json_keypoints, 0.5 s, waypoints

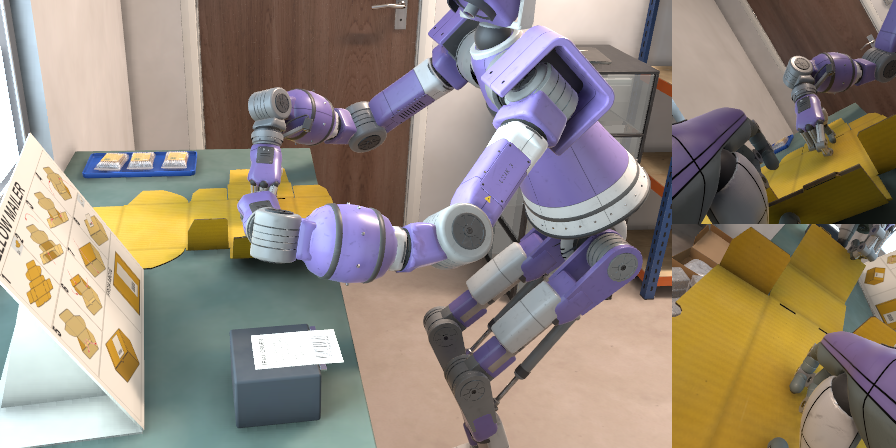R 532 -29 819, 2 -3 -100, 18 98 -2, 29, tips 16 16 107, 16 77 106, 6 44 75, -10 40 66. L 556 228 895, 1 -58 -82, -17 80 -57, 28, tips 16 -17 106, 16 -77 107, 6 -44 74, -10 -40 66. Base. Camera 613 1393 1480, -14 -89 -44, -99 14 2
{"right": {"points": [529.5, -25.6, 938.5, 527.7, -52.8, 819.1, 536.3, -4.7, 818.0], "thumb": [16.0, 16.3, 106.7], "index": [16.2, 77.0, 106.4], "middle": [6.0, 43.5, 74.6], "ring": [-10.3, 40.0, 66.2]}, "left": {"points": [554.6, 297.0, 992.9, 552.2, 247.0, 881.2, 560.3, 208.2, 908.8], "thumb": [16.3, -17.1, 106.5], "index": [16.2, -77.0, 107.5], "middle": [6.0, -43.7, 74.2], "ring": [-10.1, -40.2, 65.8]}, "base": [0.0, 0.0, 0.000]}

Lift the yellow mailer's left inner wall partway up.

{"right": {"points": [530.3, -24.9, 923.0, 526.3, -57.5, 804.1, 536.4, -1.8, 802.0], "thumb": [16.0, 15.1, 105.8], "index": [13.3, 90.0, 112.3], "middle": [6.0, 43.3, 74.5], "ring": [-10.3, 40.0, 65.5]}, "left": {"points": [557.3, 259.9, 1017.2, 554.1, 224.2, 900.1, 562.5, 181.9, 923.0], "thumb": [15.9, -15.4, 106.0], "index": [16.2, -77.2, 107.8], "middle": [6.0, -43.7, 73.5], "ring": [-10.1, -40.2, 65.9]}, "base": [0.0, 0.3, 0.000]}
